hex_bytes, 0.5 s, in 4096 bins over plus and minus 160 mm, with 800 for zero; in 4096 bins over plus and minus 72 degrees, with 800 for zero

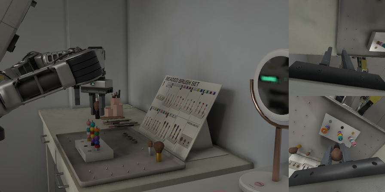R -173 236 1111, 1 100 0, -89 1 46, 26. L -301 240 1355, 0 100 0, 24 0 -97, 30. Base. Camera 1147, 0 16 99, 100 0 0

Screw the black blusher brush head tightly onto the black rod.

86D8998037FD7F0785FFF800800800800800800BA9800800800
